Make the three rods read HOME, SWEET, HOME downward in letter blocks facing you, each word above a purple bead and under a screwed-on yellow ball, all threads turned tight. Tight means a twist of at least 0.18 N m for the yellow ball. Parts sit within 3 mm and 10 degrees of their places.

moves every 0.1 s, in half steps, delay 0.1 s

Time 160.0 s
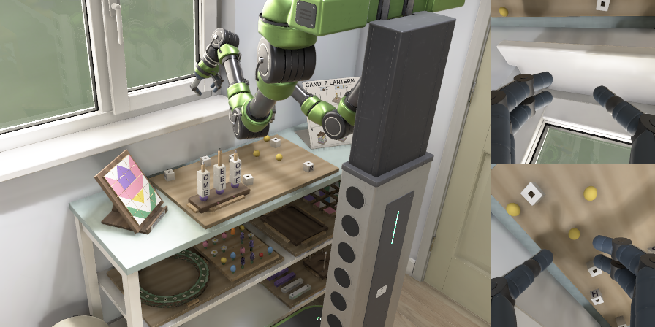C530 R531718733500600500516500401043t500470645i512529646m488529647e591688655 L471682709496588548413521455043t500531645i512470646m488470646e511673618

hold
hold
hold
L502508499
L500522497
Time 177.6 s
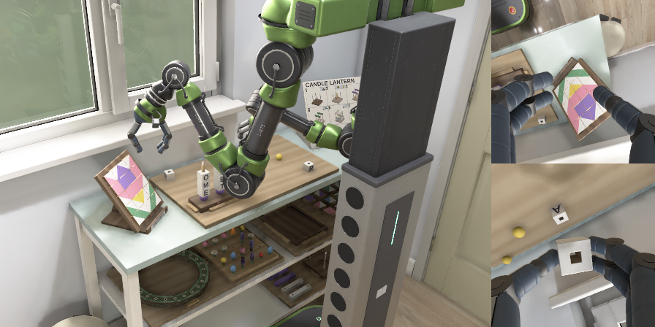C530 R510719691457577547412477458026t500478644i512522646m488521646e598694633 L438678584493600502404494474043t500530646i512470646m488471646e507692569

R455458423507412435500
R457460424501412435500
R458460426495414434500
R458460429490414434500
R459462430484416433500
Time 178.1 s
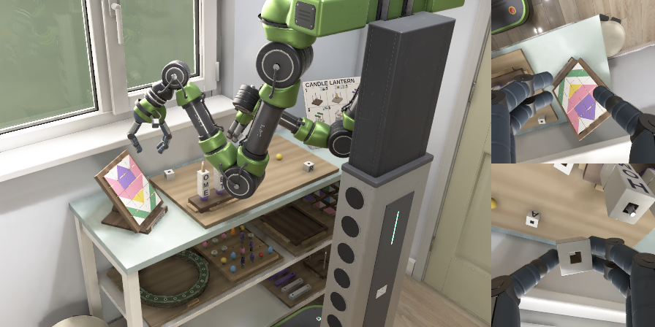C530 R500711673474592528455514412026t500478644i512522646m488521646e588691631 L437678584493600502404494474043t500530646i512470646m488471646e507692569

R459464433479416432500
R460464432475416435500
R460466432471414439500
R461470433469416446500
R464480437468422454500
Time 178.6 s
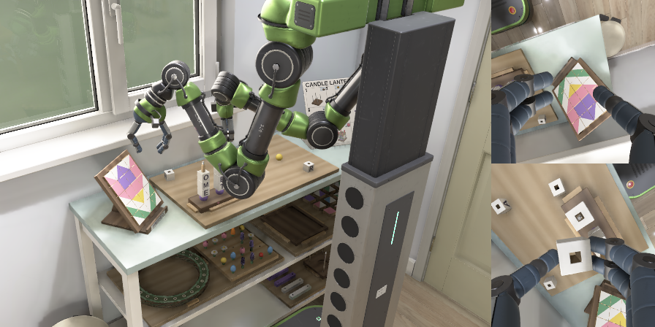C530 R491704658512599508522505403026t500478644i512522646m488521646e569682631 L437678584493600502404494474043t500530646i512470646m488471646e507692569

R474492452475440469500
R484502467482460484500
R495506484491480495500
R499502493494492499500
hold
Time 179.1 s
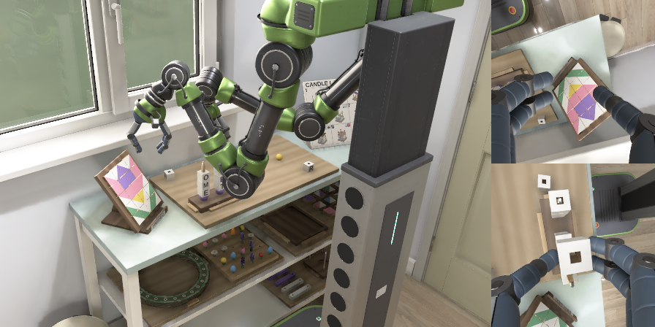C530 R486702648533594501559480421026t500478644i512522646m488521646e559676630 L437678584493600502404494474043t500530646i512470646m488471646e507692569

hold
hold
R503504500501502502500
R503510500
R504516502501502502500
R504518502501502502500
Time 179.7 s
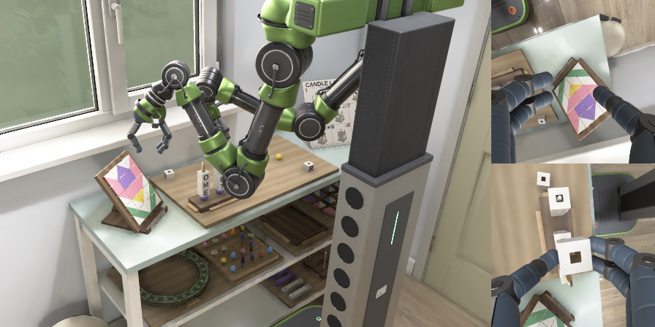C530 R486703648532595500559480422026t500478644i512522646m488521646e559676630 L437678584493600502404494474043t500530646i512470646m488471646e507692569

R503520500
R503522500
R502520499
R503518500
R504516499
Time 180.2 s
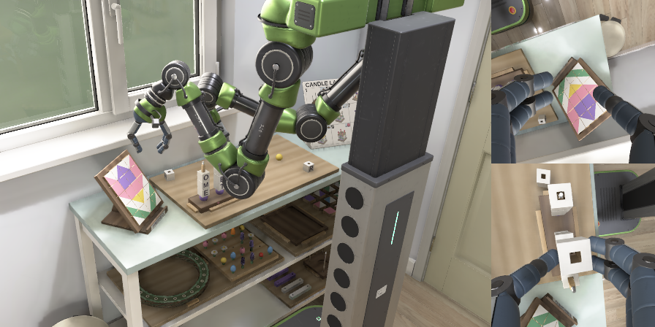C530 R485707648532595501558481421026t500478644i512522646m488521646e561677630 L437678584493600502404494474043t500530646i512470646m488471646e507692569

R504518499
R503524500
R503532500
R503544500
R503552500
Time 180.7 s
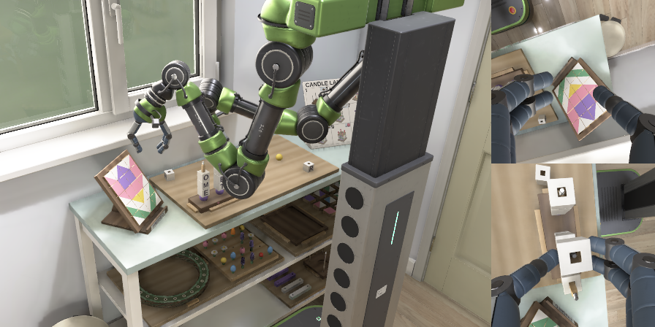C530 R486712648532595501558481421026t500478644i512522646m488521646e562678630 L437678584493600502404494474043t500530646i512470646m488471646e507692569

R503548500t500518494i500483494
R504538499
R504526499
R502518499
R502510499500500500500i500485494m500485495
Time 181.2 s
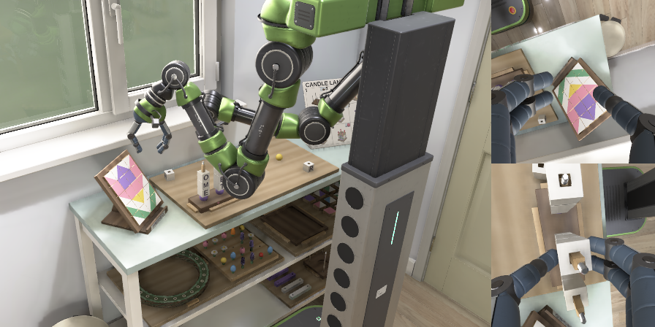C530 R486722648532595501558481421026t500478644i512521646m488521646e564679630 L437678584493600502404494474043t500530646i512470646m488471646e507692569

Rt500518494i500485495
R503500500t500517494m500486495
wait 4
R504500502
hold
hold
hold
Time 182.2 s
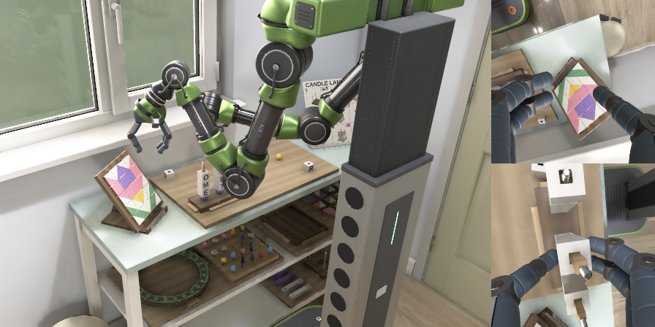C530 R486723648532595501558481421026t500478644i512521646m488521646e564679630 L437678584493600502404494474043t500530646i512470646m488471646e507692569

R503500500500502500500t500509497i500492498m500493498
Rt500499500i500499500m500499500
R503498500t500498500i500501500m500501500
R504494499500502500500t500497500i500503500m500503500
R504482499500500500500
R504464502500498500500
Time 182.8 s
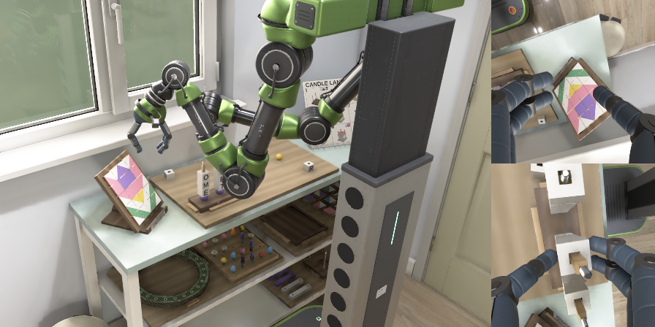C530 R486723648532595500557481420032t500475645i512524646m488523646e564679630 L437678584493600502404494474043t500530646i512470646m488471646e507692569

R508438509m500502500
R514418520501500502500t500499500i500502500m500502500
R529422546500504503500t500498501
R544438573501506504500
R558464597501508504500i500501501
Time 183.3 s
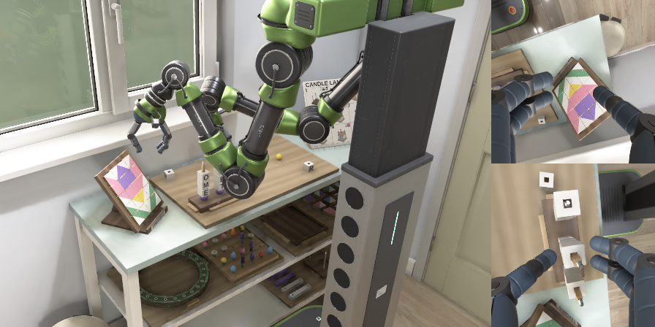C530 R488710653531595500557482420036t500473645i512526646m488526646e563679631 L437678584493600502404494474043t500530646i512470646m488471646e507692569

R564482610502510506500m500501500
R569500617503512507500
R569512617505516509500
R569526617504520512500
R568536612504524515500
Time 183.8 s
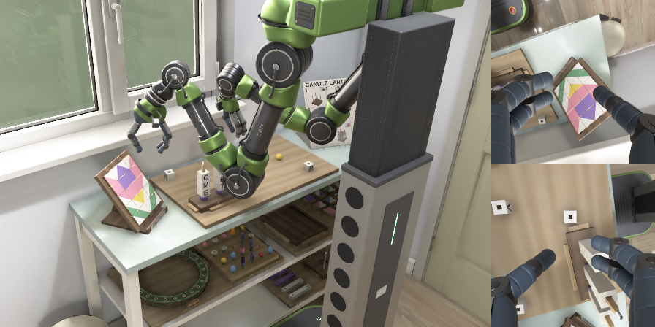C530 R501708677526597499551486415038t500472645i512527647m488527646e572684639 L437678584493600502404494474043t500530646i512470646m488471646e507692569

R567544611504526517500
R567546611504526517500
R567548611503528516500
R567548611503528516500
R565550609501528517500
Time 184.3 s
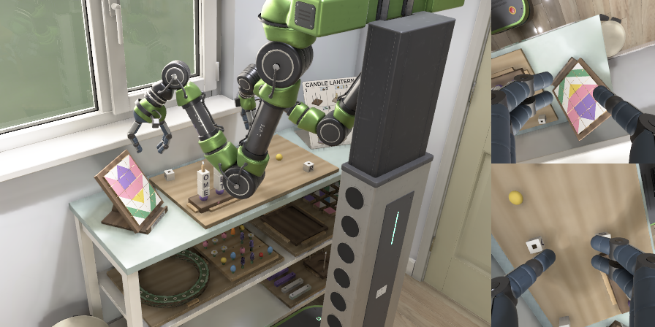C530 R515717701514599497534492406038t500472645i512527647m488527646e584688645 L437678584493600502404494474043t500530646i512470646m488471646e507692568

R564548610501528517500
R565548609501528517500
R567548611500528516500
R567548611500528516500
R565548612498528517500
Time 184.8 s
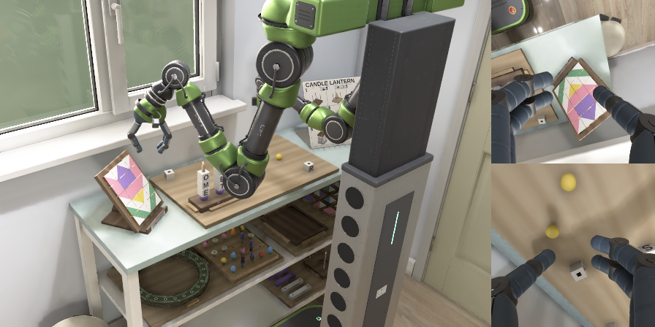C530 R528728725500600495515495401038t500472645i512527647m488527646e591689651 L438678584493600502404494474043t500530646i512470646m488471646e507692568

R564548610498528517500
R563548609498528517500
R550546612497526515500
R534548612497522513500
R503544608498516510500
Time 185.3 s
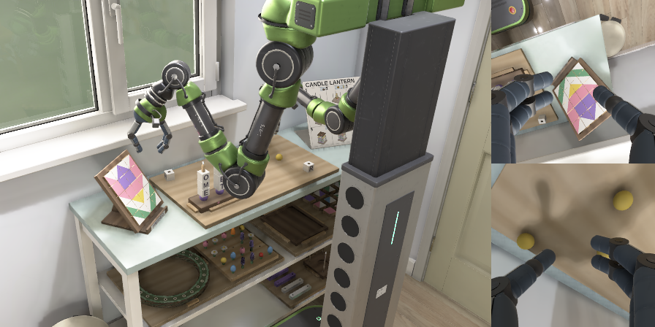C530 R540739750487599493495492400038t500472645i512527647m488527646e594686662 L438678584493600502404494474043t500530646i512470646m488471646e507692568

R480542596499510506500
R468532572
R471524547
R482512522
hold
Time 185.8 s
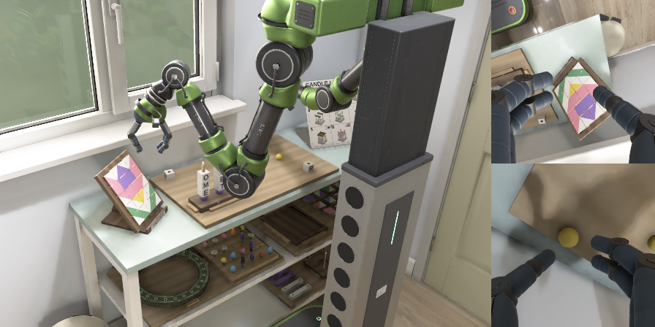C530 R536747767484598493489491401038t500472645i512527647m488527646e587674679 L437678585493600502404494474043t500530646i512470646m488471646e507692568

hold
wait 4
R500498497
hold
R500498497
hold
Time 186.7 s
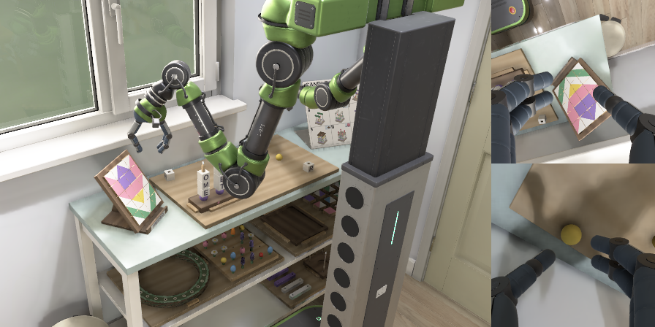C530 R535748768484598493489491401038t500472645i512527647m488527646e585673681 L438678584493600502404494474043t500530646i512470646m488471646e507692568

hold
R500510497
R500522497
R500534497
R502538499
R502538499
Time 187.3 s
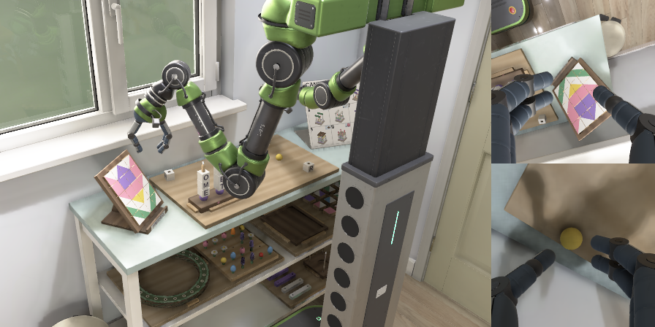C530 R535752768484598493489491401038t500472645i512527647m488527646e585672682 L438678584493600502404494474043t500530646i512470646m488471646e507692568

R502534499
R502524499
R503516497
hold
hold
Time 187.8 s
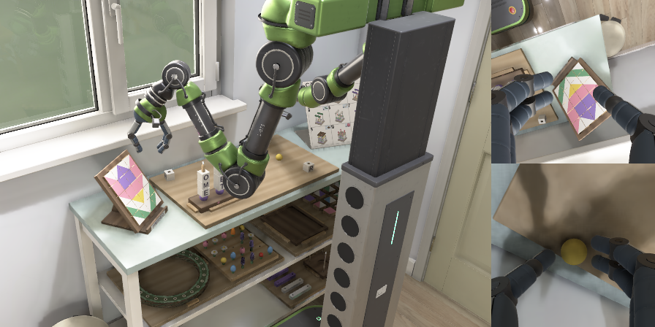C530 R535758768484598493489491401038t500472645i512527647m488527646e583668685 L438678584493600502404494474043t500530646i512470646m488471646e507692568

R500498497
hold
hold
R503500497t500504500i500495500m500497501
Rt500505500i500494500m500490501
R503502497t500505500m500494500
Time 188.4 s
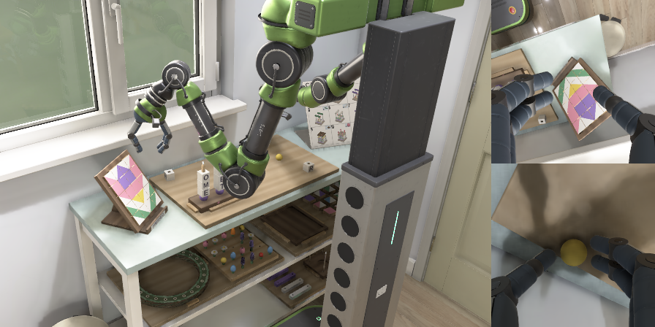C530 R535759768484598493489491401035t500474646i512525647m488526647e583668685 L438678584493600502404494474043t500530646i512470646m488471646e507692568

Rt500505500i500494500m500494500
Rt500505500i500495500m500496500
Rt500503499i500497499m500496499
Rt500512496i500491497m500489497
R503496497t500519492i500485494m500484494
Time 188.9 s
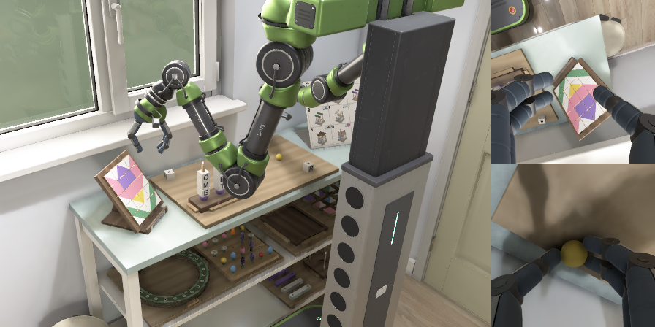C530 R535759768484598493489492401022t500479645i512519647m488518647e583668685 L438678584493600502404494474043t500530646i512470646m488471646e507692568

R503494497
R503488497t500516493
R501480494t500515494m500486495
R500466487500498500500t500514495i500487496
R497452464500496500500
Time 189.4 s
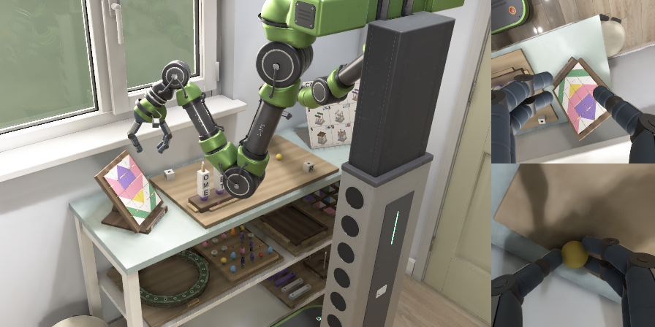C530 R535757767484598493489491401018t500482644i512518646m488517647e583669684 L438678584493600502404494474043t500530646i512470646m488471646e507692568

R496440438500494500500
R492438408500490500500i500488496m500487495
R492442388500488500500t500513495
R489450375500486500500i500489496
R488454371499486498500t500512496m500488496
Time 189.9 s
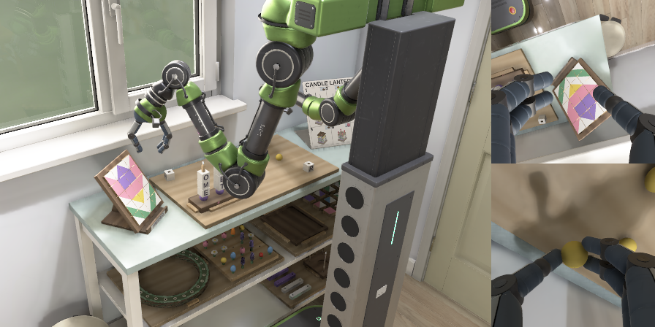C530 R534745751484598493495492400019t500482644i512517646m488517646e589682668 L438678584493600502404494474043t500530646i512470646m488471646e507692568

R487456369497484500500
R488456371497484500500
R489456370497484500500
R488456371497486500500
R485456370497486500500
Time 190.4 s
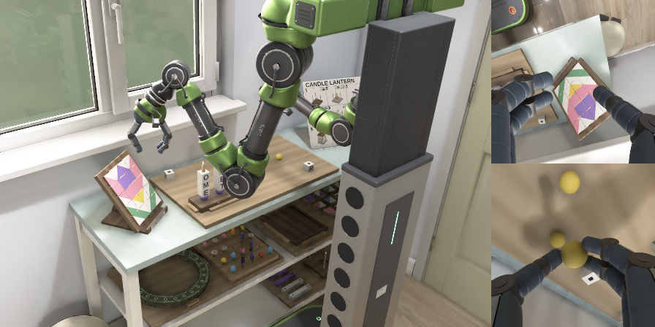C530 R531736724486599491506492401019t500481644i512517646m488517647e597691649 L438678584493600502404494474043t500530646i512470646m488471646e507692568

R483454372500486500500
R474452376500484500500
R464450380498482501500
R450446388497482500500
R440444394497482500500
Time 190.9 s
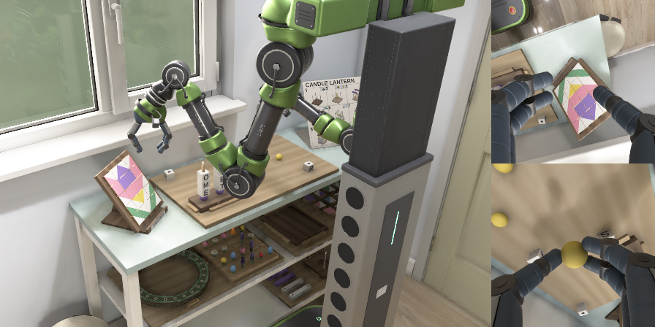C530 R525726697486599490518492402019t500481644i512517646m488517647e603694638 L438678584493600502404494474043t500530646i512470646m488471646e507692568

R432442398497482500500
R428442399497480500500
R429440400498480501500
R432444401498480501500
R437452407498482501500
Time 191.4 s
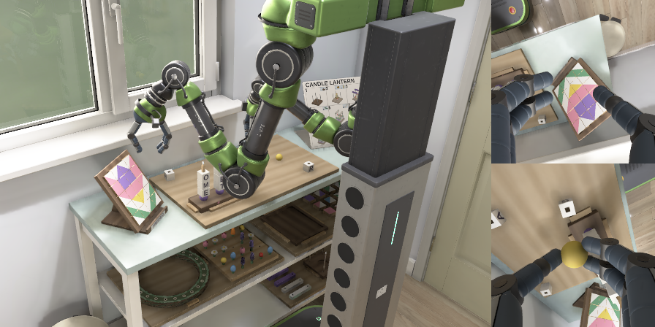C530 R511713675489599487531491405019t500481644i512517646m488517647e597693636 L437678584493600502404494474043t500530646i512470646m488471646e507692569

R445464416498484501500
R460482438
R474496459497494500500
R489504480
R498502494498498501500
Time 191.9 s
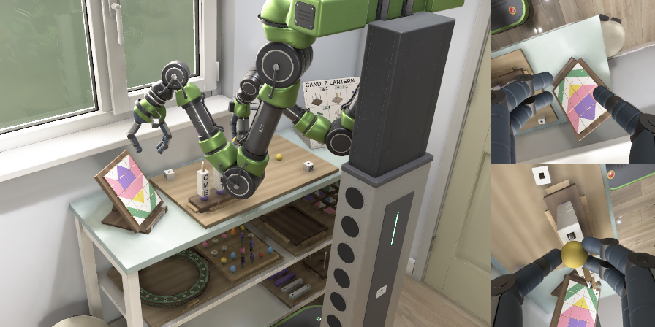C530 R501708660490598485540491409019t500481644i512517646m488517647e589691634 L437678584493600502404494474043t500530646i512470646m488471646e507692568

hold
hold
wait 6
R506500501
R504504502
R504508502
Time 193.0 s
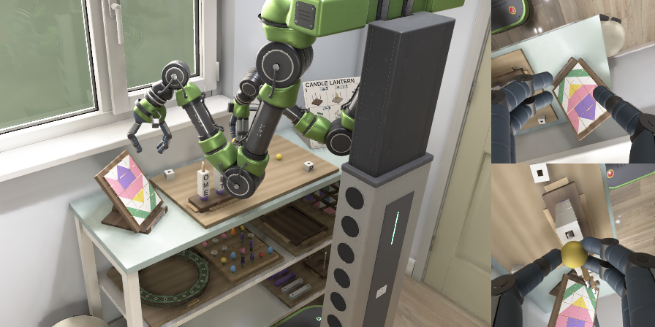C530 R500708659489598485540490409019t500481644i512517646m488517647e589691634 L437678584493600502404494474043t500530646i512470646m488471646e507692568

R503512500
R503512500
R503512500
R503510500
R503510500
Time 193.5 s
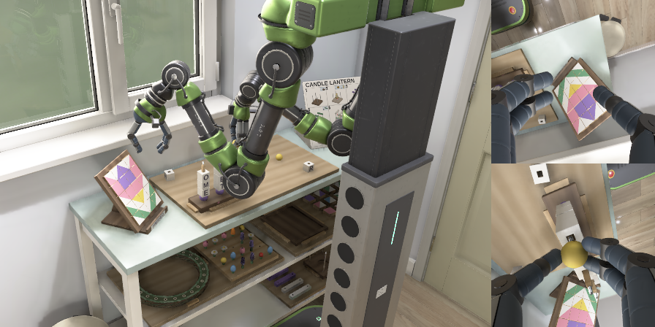C530 R500711660490598485540490409019t500481644i512517646m488517647e590691634 L437678584493600502404494474043t500530646i512470646m488471646e507692568

R503510500
R503512500
R504512499t500511496
R504512499
R504510499
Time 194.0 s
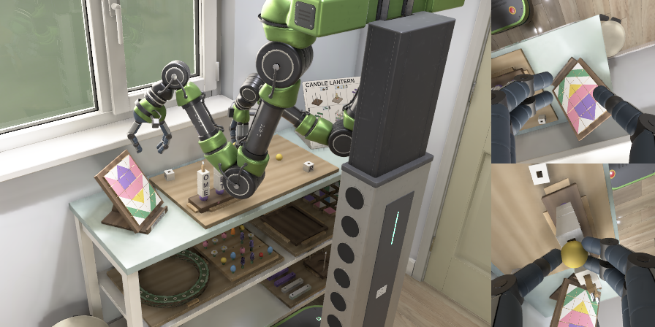C530 R500714660490598485540490409019t500481644i512517646m488517647e591692634 L437678584493600502404494474043t500530646i512470646m488471646e507692568

R503510500
R503510500
hold
hold
R501500502500500500500t500512496i500489496m500487495
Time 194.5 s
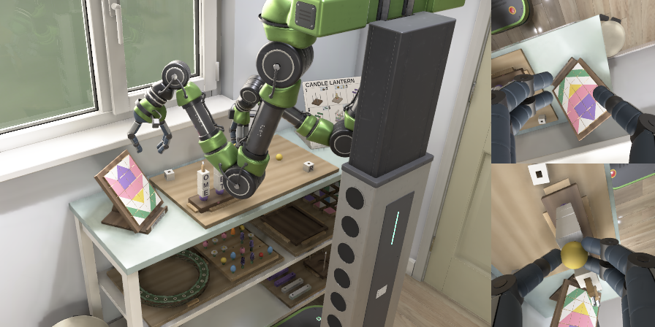C530 R501715660489598485540491409018t500482644i512517646m488517646e591692634 L438678584493600502404494474043t500530646i512470646m488471646e507692568

R503500500
hold
hold
hold
hold
R503492500
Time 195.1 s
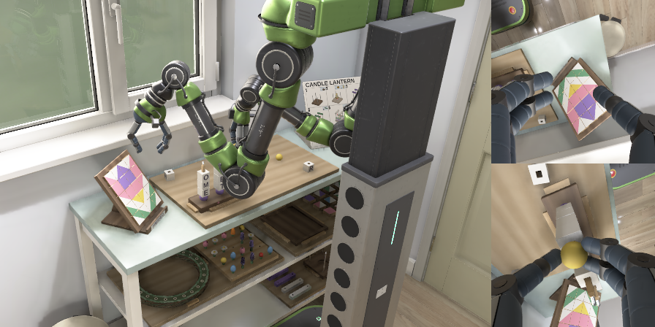C530 R501715660489598485540491409018t500481644i512517646m488516646e591692634 L437678584493600502404494474043t500530646i512470646m488471646e507692569

R503484500
R502476499
R502472499
R502474499
R503480500
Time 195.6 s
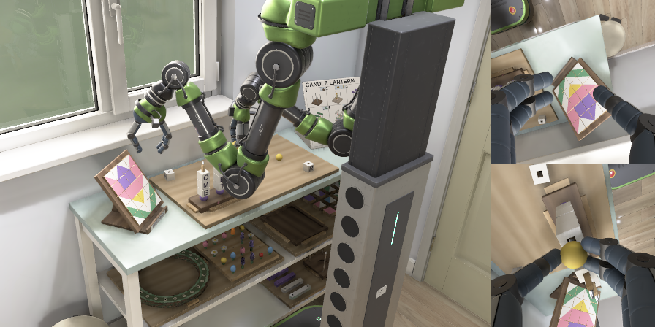C530 R500712660489598485540491409018t500481645i512517646m488516646e590692634 L437678584493600502404494474043t500530646i512470646m488471646e507692569

R503488500
R503494500
hold
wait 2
R503502497
R503508497499500498500
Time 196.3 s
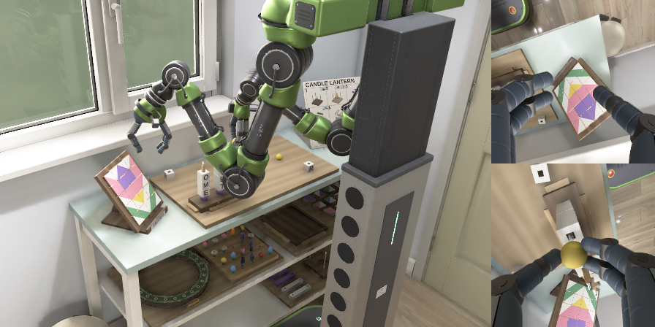C530 R500709660489598485540491409018t500481645i512517646m488516646e589691634 L437678584493600502404494474043t500530646i512470646m488471646e507692569

R502512499
R502512499
R502512499
R503512497
R504512499
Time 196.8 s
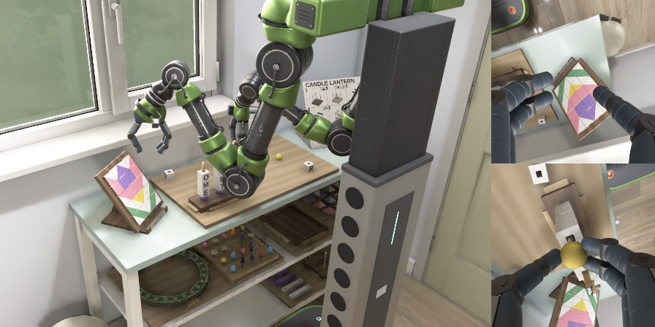C530 R500711660490598484540490409018t500481645i512517646m488516646e589691634 L437678584493600502404494474043t500530646i512470646m488471646e507692568

R503512500
R503512500
R503514500
R503514500
R503512500
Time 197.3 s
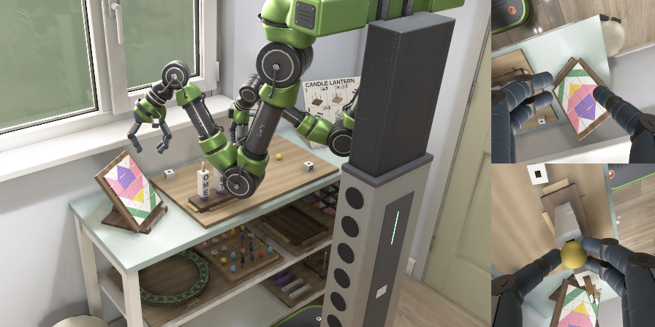C530 R500714660490598484540490409018t500481645i512517646m488516646e591692634 L437678584493600502404494474043t500530646i512470646m488471646e507692568

hold
R504502499
hold
hold
R503500500502502499500t500507498i500495498m500494498
Rt500501500i500500501m500500501
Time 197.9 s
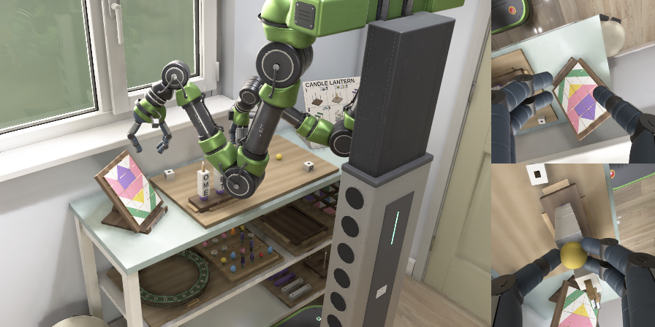C530 R500716660490598484540490409018t500481645i512516646m488516646e591692634 L437678584493600502404494474043t500530646i512470646m488471646e507692568

R503500500500504500500t500498500i500502500m500501500
R503496500t500497500i500503500m500502500
R505486503t500496500i500504500m500504500
R509472511t500492500i500509500m500510500
R521458532503506500500t500492500i500510500m500512500
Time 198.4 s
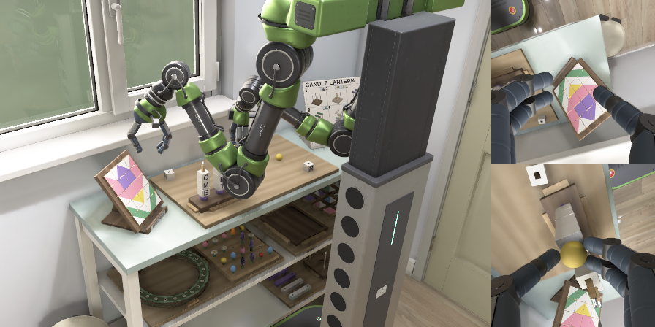C530 R501715660490598485538490408026t500477645i512520646m488520647e591692634 L437678584493600502404494474043t500530646i512470646m488471646e507692568

R534452558504514499500m500508500
R551460588506526498500
R561474607506538498500
R567494618509554498500
R569508619510570500500
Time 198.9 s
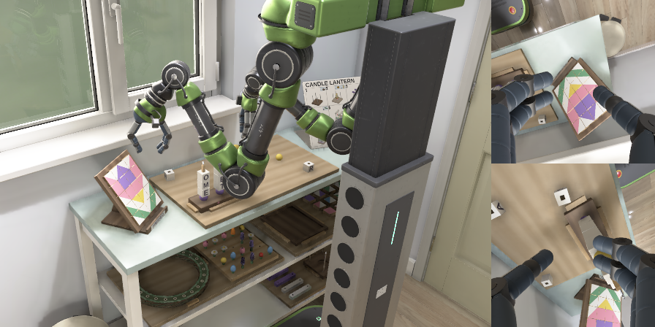C530 R509707676488599489523492403042t500470645i512529646m488529647e591691637 L437678584493600502404494474043t500530646i512470646m488471646e507692569

R569520619513584500500
R567526618514592504500
R567532618513598507500
R567534618513600513500
R567534618513600516500
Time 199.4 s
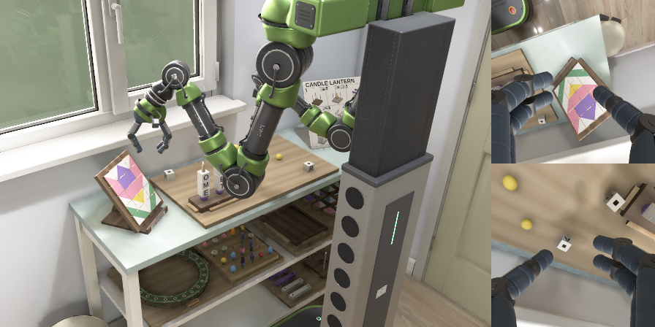C530 R523712702484599506460499409043t500470645i512529646m488529647e593691641 L437678584493600502404494474043t500530646i512470646m488471646e507692568

R567534618511598520500
R567532618509596524500
R566534616509594526500
R563538609508590529500
R557540598507580528500
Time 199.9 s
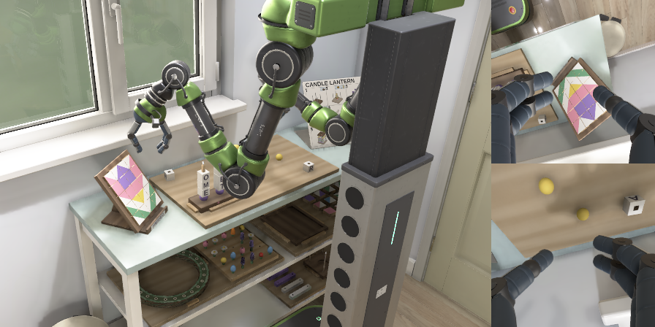C530 R537720728480594526409492458043t500470645i512529646m488529647e593690649 L437678584493600502404494474043t500530646i512470646m488471646e507692568

R544540573506560523500
R528532547504538515500
R515520521502518509500
R506508508
R503502500501502502500
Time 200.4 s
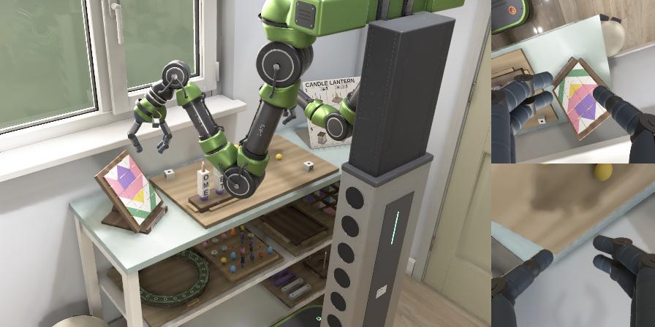C530 R544727742478591536402480492043t500470645i512529646m488529647e593688655 L438678584493600502404494474043t500530646i512470646m488471646e507692568

hold
hold
R502498499 B500501501
B499507509
B498517523
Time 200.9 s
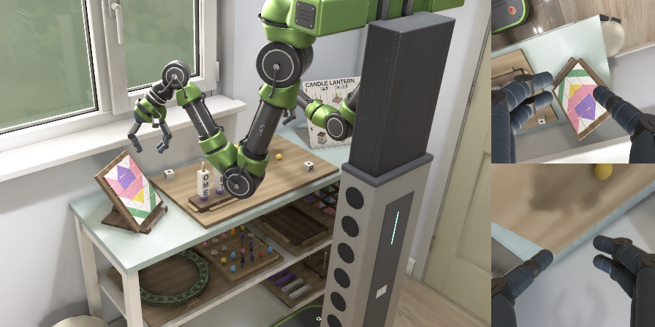C530 R543727741478590537402480492043t500470645i512529646m488529647e593689655 L438678584493600502404494473043t500530646i512470646m488471646e507692568

B497530540
B495542554
B493551565
B492556571
B492557573
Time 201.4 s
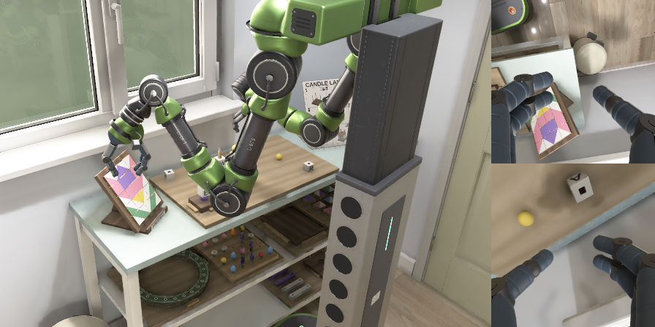C530 R502727718472590532405480475043t500470645i512529646m488529647e571689643 L425679544493600500410494457043t500530646i512470646m488471646e498692545

B492554570
B493548564
B494539553
B496528538
B498516521
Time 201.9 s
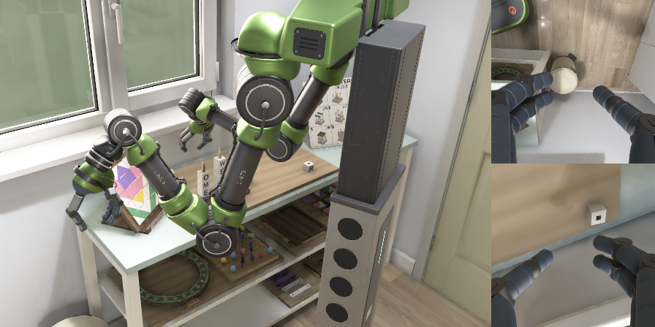C530 R457727676466590526413480455043t500470645i512529646m488529647e539689618 L421679489493600499422494438043t500530646i512470646m488471646e491692505

hold
hold
hold
hold
hold
